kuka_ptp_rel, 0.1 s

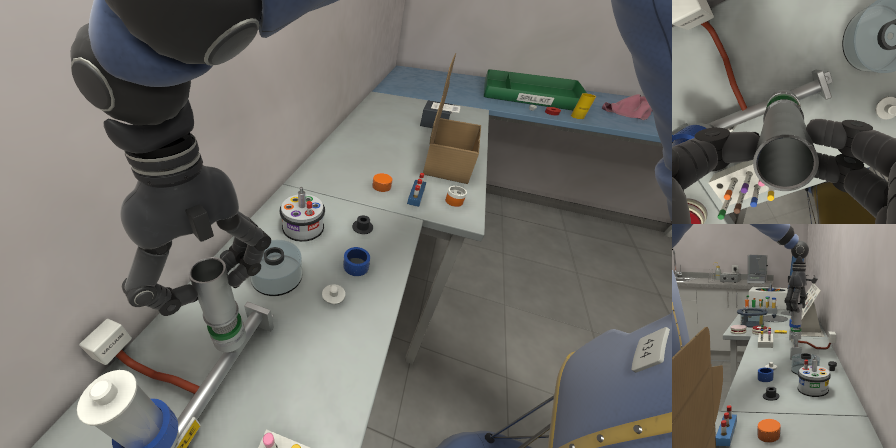R joints 141 -4 -119 93 -53 49 -67, 665 222 207, 0 0 -100, -23 -97 0, 34, tips 0 -30 158, 15 27 160, -15 27 160. Torso joints 444. Camera 393 352 545, 41 -64 -65, -83 -56 3

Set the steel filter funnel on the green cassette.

PTP_REL {A1 -0.21, A2 -0.29, A3 -0.15, A4 -0.34, A5 -0.08, A6 0.50, A7 -0.19}
GRIP(18.9)
